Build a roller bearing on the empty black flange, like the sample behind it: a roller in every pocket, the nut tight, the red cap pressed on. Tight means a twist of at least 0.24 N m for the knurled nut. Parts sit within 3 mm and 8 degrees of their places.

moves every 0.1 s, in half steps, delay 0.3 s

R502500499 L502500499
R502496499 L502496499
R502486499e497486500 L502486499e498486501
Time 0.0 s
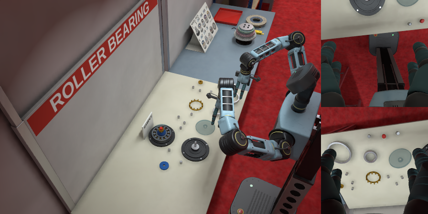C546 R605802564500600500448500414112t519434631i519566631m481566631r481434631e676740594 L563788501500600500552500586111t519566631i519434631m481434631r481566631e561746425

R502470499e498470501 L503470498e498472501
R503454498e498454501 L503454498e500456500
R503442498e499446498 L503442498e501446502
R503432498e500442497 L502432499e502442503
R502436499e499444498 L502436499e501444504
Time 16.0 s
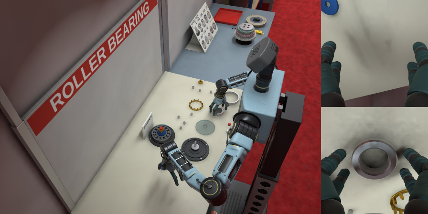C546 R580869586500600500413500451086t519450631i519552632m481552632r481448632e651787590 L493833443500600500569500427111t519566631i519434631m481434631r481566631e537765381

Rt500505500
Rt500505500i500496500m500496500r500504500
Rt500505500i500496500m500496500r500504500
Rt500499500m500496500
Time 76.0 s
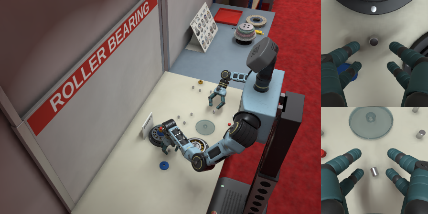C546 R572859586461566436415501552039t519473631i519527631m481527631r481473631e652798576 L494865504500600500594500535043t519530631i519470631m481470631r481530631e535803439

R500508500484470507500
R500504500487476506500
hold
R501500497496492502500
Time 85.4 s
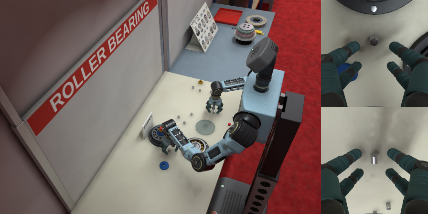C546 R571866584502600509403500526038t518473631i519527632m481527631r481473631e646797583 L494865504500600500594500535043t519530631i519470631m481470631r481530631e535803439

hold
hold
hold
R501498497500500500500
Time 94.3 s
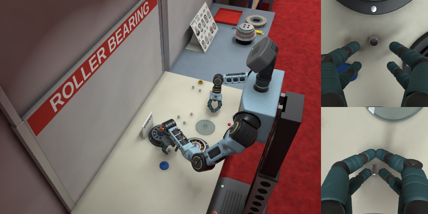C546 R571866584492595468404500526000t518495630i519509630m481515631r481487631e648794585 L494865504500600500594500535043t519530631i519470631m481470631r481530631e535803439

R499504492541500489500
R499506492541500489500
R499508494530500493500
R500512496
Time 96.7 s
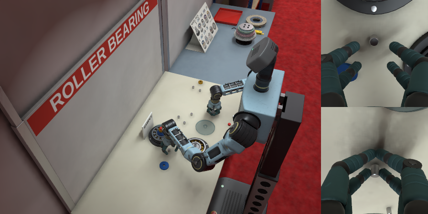C546 R571872583503599512404500526000t518495630i519508630m481515631r481487631e643799582 L494866504500600500594500535043t519530631i519470631m481470631r481530631e535803439

Ri500511500m500508500
Ri500505500
Ri500501500
hold
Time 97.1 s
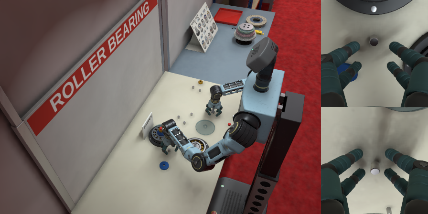C546 R571872583503599512404500526036t518473631i519525631m481526631r481475631e643799582 L494865504500600500594500535043t519530631i519470631m481470631r481530631e535803439

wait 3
R501496497
R501490497
R502484499
R502474505496500502500
R506468513490500502500
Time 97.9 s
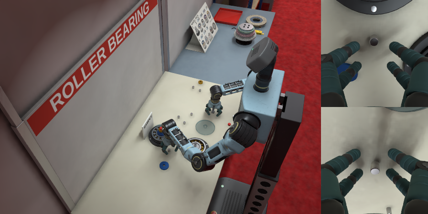C546 R571871583503599512403500526041t518472631i519528631m481528631r481472631e643799582 L494865504500600500594500535043t519530631i519470631m481470631r481530631e535803439

R510470528486500504500
R513478540485500505500
R513486540486500504500
R511492535490500502500
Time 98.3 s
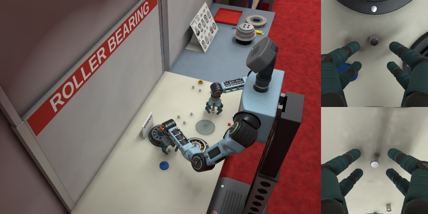C546 R571867584502600509404500526041t518472631i519528631m481528631r481472631e645797584 L494866504500600500594500535043t519530631i519470631m481470631r481530631e535803439

R508496523494500501500
hold
hold
R501498497
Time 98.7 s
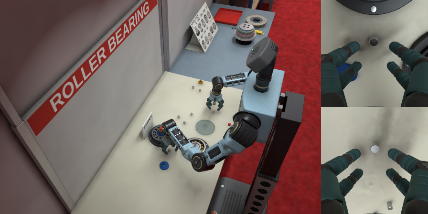C546 R573865591500600501403500526041t518472631i519528631m481528631r481472631e647793587 L494865504500600500594500535043t519530631i519470631m481470631r481530631e535803439

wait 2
R499514494t500512500i500488500m500489500r500512500
R496530491
R497534493t500512500i500488500m500489500r500512500
R498526495t500502500i500498500m500497500r500502500
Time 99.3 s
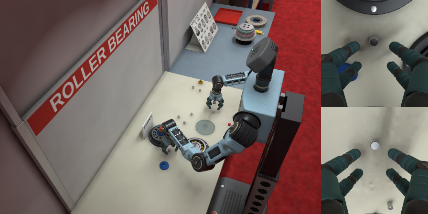C546 R573865591500600500404500526041t518472631i519528631m481528631r481472631e648792588 L494865504500600500594500535043t519530631i519470631m481470631r481530631e535803439

R500516496t500507498i500490497m500491497r500510497
R501508497t500504500i500495500m500496500r500505500
Rt500504500
Rt500499500i500502500m500498501
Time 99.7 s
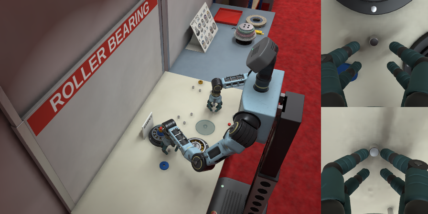C546 R573870591500600500403500526016t518484631i519516631m481517631r481484631e646794586 L494865504500600500594500535043t519530631i519470631m481470631r481530631e535803439

Rt500508496i500488494m500491496r500509495
Rt500516493i500476488m500480490r500520489
Rt500520490i500469483m500474485r500526484
Rt500520490i500469482
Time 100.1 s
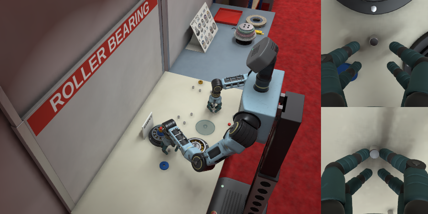C546 R573871590500600500403500526013t518486631i519515632m481513631r481489631e646795586 L494865504500600500594500535043t519530631i519470631m481470631r481530631e535803439

Rt500520490i500469482m500478486r500522486
R501496497
R501490497
R501484497
R501474497500506500500
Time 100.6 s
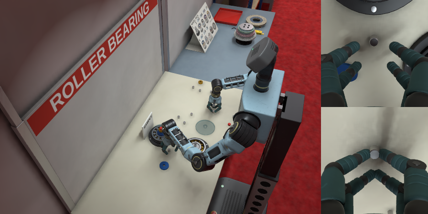C546 R573871590500600500403500526010t518488630i519513630m481506628r481495627e646795586 L494865504500600500594500535043t519530631i519470631m481470631r481530631e535803439

R500460496501518502500
R496448480501530502500
R489440455500538500500
R481448426500542500500
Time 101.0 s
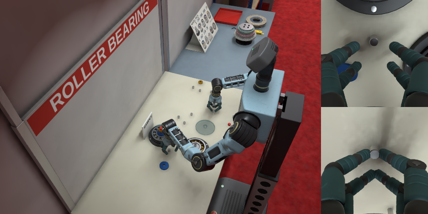C546 R573869590500600500404500527010t518488630i519513630m481506628r481495627e646794586 L494866504500600500594500535043t519530631i519470631m481470631r481530631e535803439

R473464403500544500500
R469480385500544500500
R466490377500544500500
R465494376500544500500
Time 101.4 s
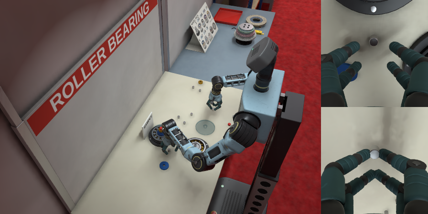C546 R571860584499600500411499545010t518488630i519513630m481506628r481495627e647795584 L494865504500600500594500535043t519530631i519470631m481470631r481530631e535803439

R465496376498544501500
R466496377498544501500
R466496377498544501500
R466496377498544501500
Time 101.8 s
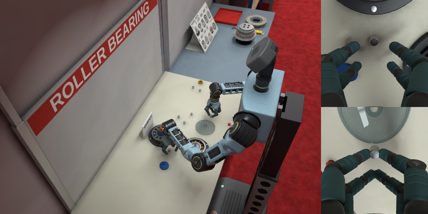C546 R565858565500600501426499567009t518488630i519513630m481506628r481495627e641805574 L494865504500600500594500535043t519530631i519470631m481470631r481530631e535803439

R465496376498542501500
R465496376500544500500
R466494377501544502500
R467494379501544502500
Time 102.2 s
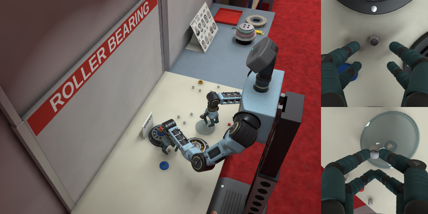C546 R559858544500600500446500584009t518488630i519513630m481506628r481495627e634812560 L494865504500600500594500535043t519530631i519470631m481470631r481530631e535803439

R469496385499544503500
R472500396498544501500
R476504410498544501500e470492432
R483510431498538501500e477492451
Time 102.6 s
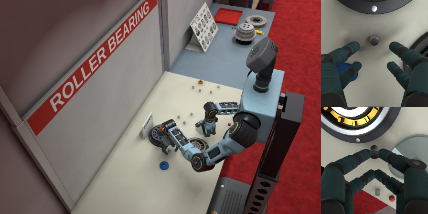C546 R554857526500600500466500594009t518488630i519513630m481506628r481495627e626815544 L494866504500600500594500535043t519530631i519470631m481470631r481530631e535803439

R488516453499532503500e484494472
R495516474499522503500e492498486
R499510487e496500495
Re497500499
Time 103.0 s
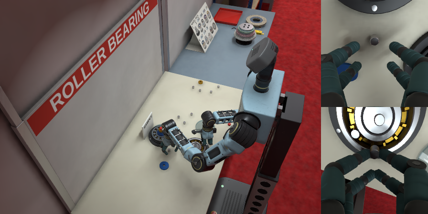C546 R548858507500600500494500600009t518488630i519513630m481506628r481495627e620814531 L493866504500600500594500535043t519530631i519470631m481470631r481530631e535803439

hold
hold
R503500501500500500500
hold
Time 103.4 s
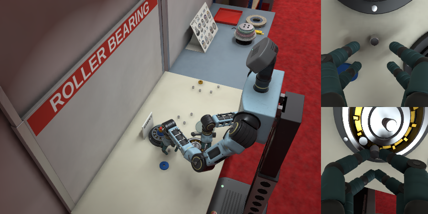C546 R547860504500600500504500600009t518488630i519513630m481506628r481495627e619814529 L494865504500600500594500535043t519530631i519470631m481470631r481530631e535803439

R504502500 L503506501t500488500i500512500m500511501r500488500
R504504500 L501520502
R506510499 L501528502t500487500i500512500m500512500r500488500
R504514500 L500528500t500494500i500511500m500512500r500489500
R503514501 L502520499t500494500i500505500m500506500r500494500
R503514501 L502512499t500496500i500505500m500506500r500495500
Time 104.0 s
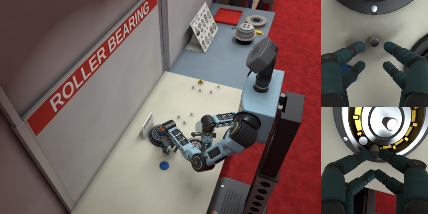C546 R548861504500600500504500600009t518488630i519513630m481506628r481495627e620814529 L493868504500600500594500535024t519520631i519479631m481478632r481521631e535803440

R503510501 Lt500494498i500507497m500506497r500493497
Lt500488494i500519491m500518491r500482491
Lt500483491i500527485m500523486r500476486
Lt500485493i500524488m500517491r500484491
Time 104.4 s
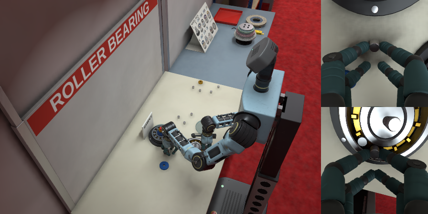C546 R548863504500600500504500600009t518488630i519513630m481506628r481495627e620814530 L493871504500600500594500535013t519514632i519485632m481487631r481513631e535804441

Lt500484493i500526487m500517491r500484491
Lt500482491i500529484m500519489r500481489
hold
hold
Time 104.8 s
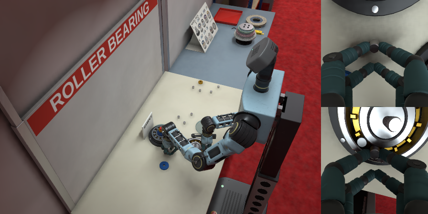C546 R548864504500600500504500600009t518488630i519513630m481506628r481495627e620814530 L493871504500600500594500535009t519512630i519487631m481494627r481505627e535804441

hold
R503500501i500468481
hold
hold
R503498501t500510496i500483492m500489494r500511494
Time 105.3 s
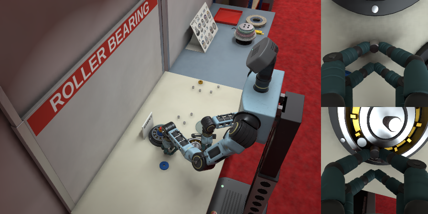C546 R548864504500600500504500600009t518488630i519513630m481506628r481495627e620814530 L493871504500600500594500535009t519512630i519487631m481494628r481505628e535804441

R503496501t500501500i500501500m500499500r500499500
Rt500498500i500502500m500502500r500498500
R503494501t500496500i500504500m500504500r500496500
R503490501t500489500i500510500m500513501r500488501
R502482499t500483500i500516500m500519502r500481502
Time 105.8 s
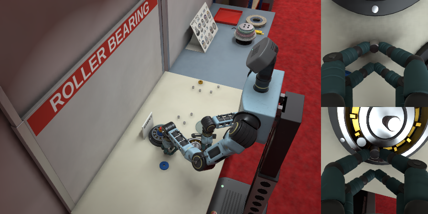C546 R548864504500600500504500600012t518487630i519515631m481507628r481494628e620814530 L493871504500600500594500535009t519512630i519487631m481494628r481505628e535804441

R502468499t500487501i500512501m500518503r500482503
R501452502t500494500i500507500r500487502e487502506
R500434504m500507501r500492501e480502509
R496428515502498499500
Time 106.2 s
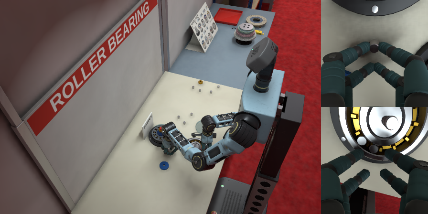C546 R548862504500600500504500600037t518473631i519526631m481520630r481481629e620814530 L493871504500600500594500535009t519512630i519487631m481494628r481505628e535804441

R483442547 L503496501
R470466581501496497500 L503494501
R460498607m500501500 L503488501
R455520618500496500500 L503480501
